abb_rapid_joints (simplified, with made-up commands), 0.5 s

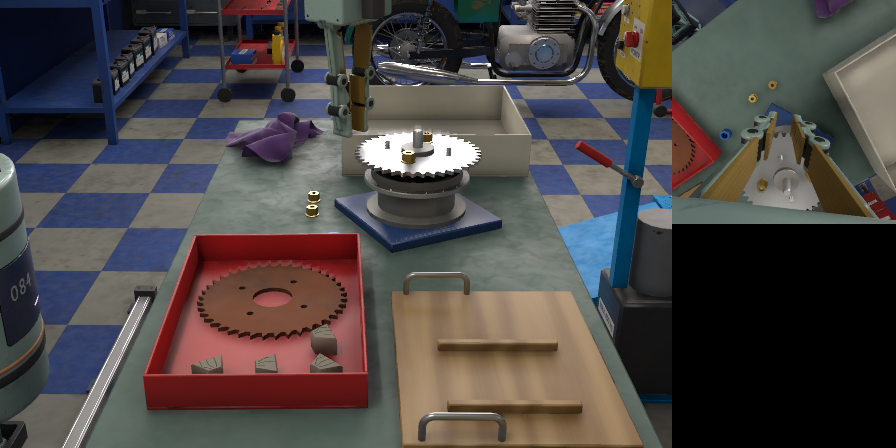R joints -26 29 120 -1 30 67, 605 276 148, 1 0 -100, 65 76 1, 27. Torso joints 158. Camera 635 -1069 561, -4 91 -41, 100 4 -1
MoveAbsJ [-25.9,29.4,120.4,-0.7,29.5,66.9], v10, fine, tool0;
g_MoveTo 26.6;
Set_torso [157.9];

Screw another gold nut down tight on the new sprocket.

MoveAbsJ [-28.1,31.9,126.1,-0.5,21.9,19.4], v150, fine, tool0;
